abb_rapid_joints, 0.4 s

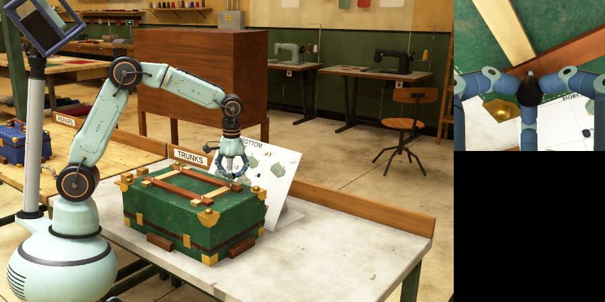R joints 42 13 94 8 65 -78, 356 -307 212, -1 1 -100, 83 55 0, 22, tips 0 -19 132, 17 9 132, -16 9 132. Torso joints 160. Base. Camera -726 -1255 774, 71 63 -31, 66 -75 -1
MoveAbsJ [41.7,13.0,94.1,8.1,65.2,-78.3], vmax, fine, tool0;
g_MoveTo 21.6;
Set_thumb [0.0,-18.9,131.6];
Set_index [17.0,9.3,131.6];
Set_middle [-15.9,8.7,131.8];
Set_torso [159.8];
Set_base [0.0,0.0,0.0];

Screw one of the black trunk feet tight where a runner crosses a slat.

MoveAbsJ [41.1,13.8,95.7,8.2,62.8,-78.1], vmax, fine, tool0;
g_MoveTo 7.0;
Set_thumb [0.0,-8.4,124.8];
Set_index [-0.9,1.1,119.6];
Set_middle [0.1,-0.5,119.9];
Set_base [-0.2,0.1,0.0];
